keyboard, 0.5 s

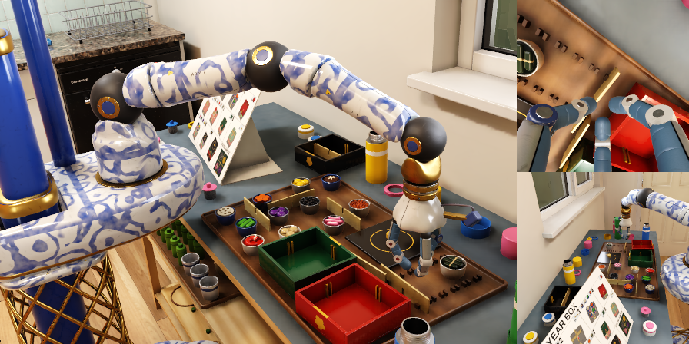R 242 629 867, -1 100 0, -84 -1 -55, 18, tips 0 -17 146, 14 8 146, -15 8 147. Base. Camera 725, -4 43 90, 100 8 0

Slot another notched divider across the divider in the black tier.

> d1 r1 s13 e3
